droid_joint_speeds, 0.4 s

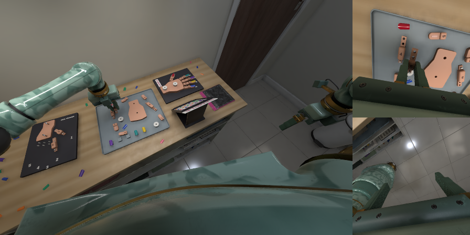R joints -46 56 57 123 115 -123 46, 236 -523 132, 0 0 -100, 0 -100 0, 110. L joints 70 37 -74 86 101 -105 -88, 525 220 58, 1 1 -100, 21 -98 -1, 15. Torso joints 330. Base. Camera 134 -14 549, 48 -10 -87, -21 -98 0

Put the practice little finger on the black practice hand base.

[0.00, 0.00, 0.00, 0.00, 0.00, 0.00, 0.00, 0.00, -0.15, 0.68, 0.15, 0.37, 0.09, 0.07, -0.54, 1.00, 0.000, 0.000, 0.000, 0.000]
